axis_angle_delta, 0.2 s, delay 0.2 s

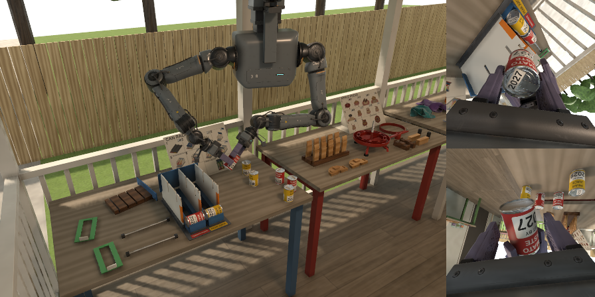R 307 -245 1084, 6 75 -66, -94 -19 -29, 74. L 293 -210 1101, 34 -64 -69, 74 -27 62, 53. Base. Camera 1746 -396 1872, -89 8 -44, 11 99 -4

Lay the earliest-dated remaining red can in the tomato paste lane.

right position: 0.1 1.4 -1.1; rotation: 0.05 -0.96 0.29 0.3; gripper: 4.2
left position: 0.0 0.0 0.1; rotation: -0.87 -0.48 -0.14 0.1; gripper: 4.2
base: 0.0 0.0 0.0
